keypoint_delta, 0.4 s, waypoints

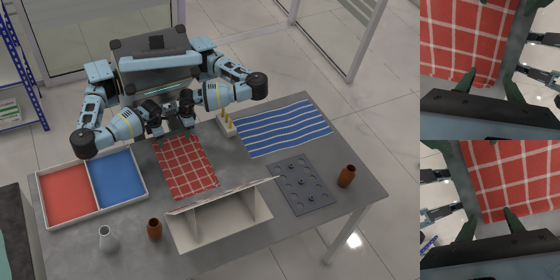R -180 1469 1145, 9 100 0, 39 -4 -92, 60. L -65 1469 1197, -6 100 -8, -39 5 92, 60. Base. Camera 2361, 3 79 62, 100 -4 0

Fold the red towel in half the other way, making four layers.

R501532505504502493505497494 L500532506503501493503497494 B500500500
